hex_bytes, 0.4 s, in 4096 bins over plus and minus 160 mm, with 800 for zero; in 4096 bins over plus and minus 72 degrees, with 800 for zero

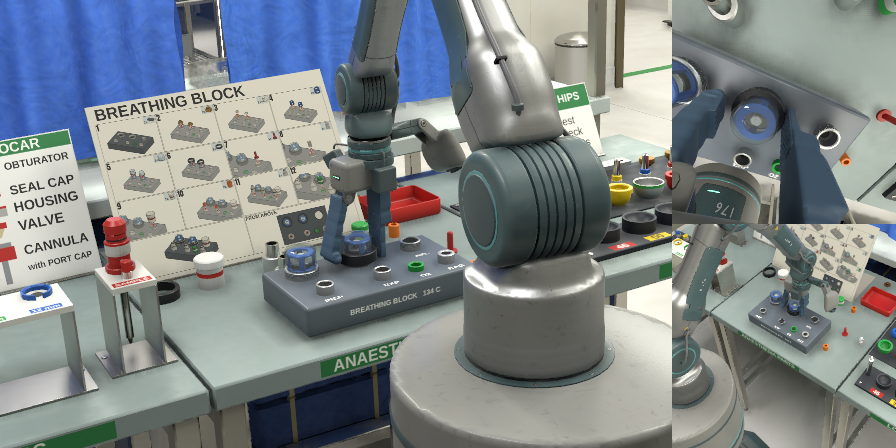R 19 610 1580, 0 100 -1, 84 1 54, 68. Base. Camera 673, -2 34 94, 100 6 0

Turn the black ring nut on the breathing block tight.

85280F7FA8007FC6D03DC800800800
